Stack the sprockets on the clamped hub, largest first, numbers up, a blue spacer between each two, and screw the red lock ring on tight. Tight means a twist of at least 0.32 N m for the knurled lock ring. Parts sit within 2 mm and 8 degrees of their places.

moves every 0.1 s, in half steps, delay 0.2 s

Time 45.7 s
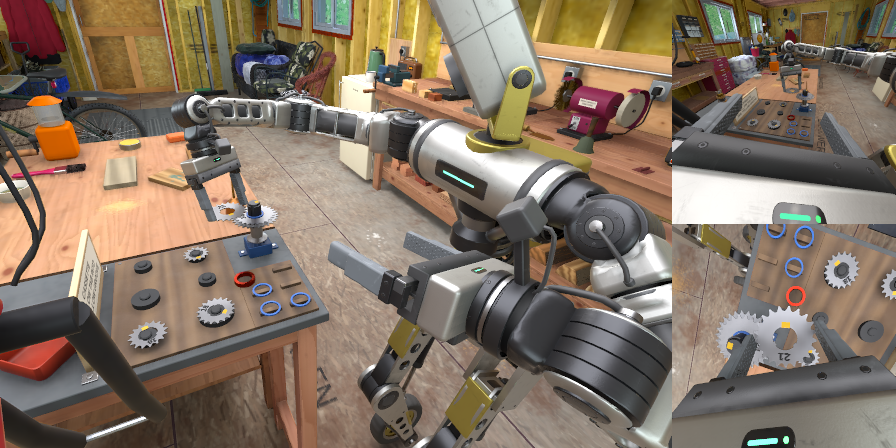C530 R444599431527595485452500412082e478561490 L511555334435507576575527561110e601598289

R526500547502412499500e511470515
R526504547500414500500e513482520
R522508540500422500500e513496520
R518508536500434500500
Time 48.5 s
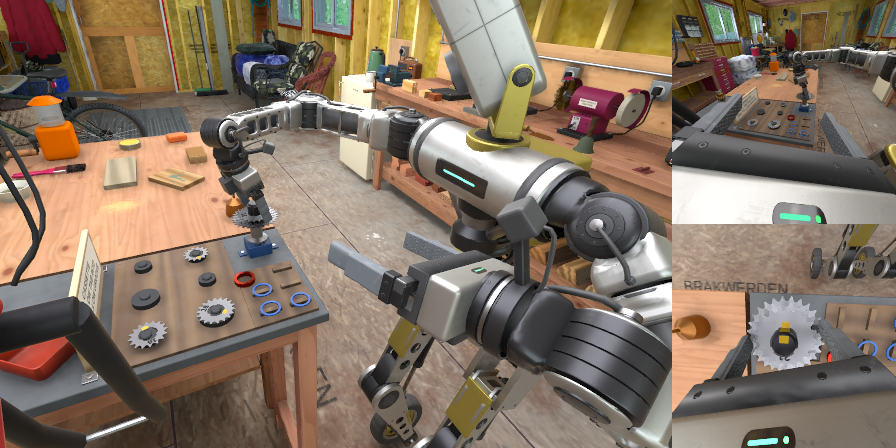C530 R454610449523595519565500424093e483561498 L511555334435507576575527561110e601598289

R500494500
R500480500500502500500
R502460495500516500500
R503442489501540497500
R505444472502562495500
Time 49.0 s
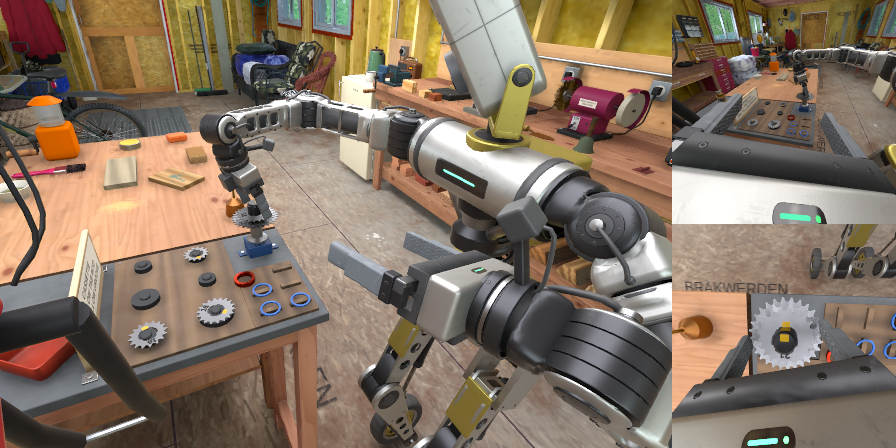C530 R454607449524595519563500422093e483560498 L511555334435507576575527561110e601598289

R509462447502580495500e486484478
R512484427502588495500
R513500422502592495500
R512514422499592494500
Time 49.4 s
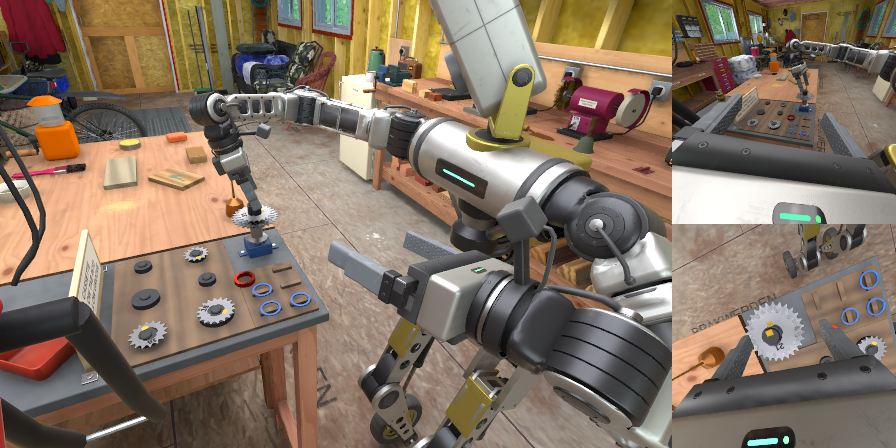C530 R456597443532594508527499404093e481557495 L511555334435507576575527561110e601598289

R513522424498592492500
R514528426496592493500
R513536429497592495500e511506516
R510542432495592496460
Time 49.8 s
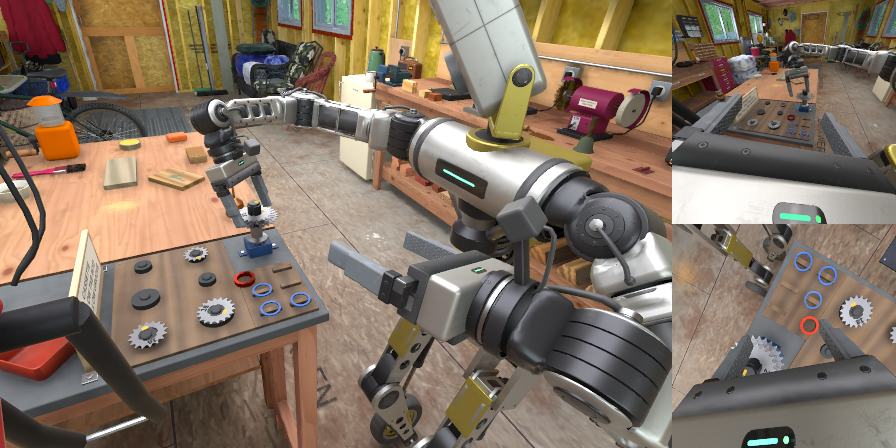C530 R459600424534592482454500411093e480558493 L511555334435507576575527561110e601598289

R509550438495592498460
R510558444495592498481
R509564451493592499500
R506566462493588499500
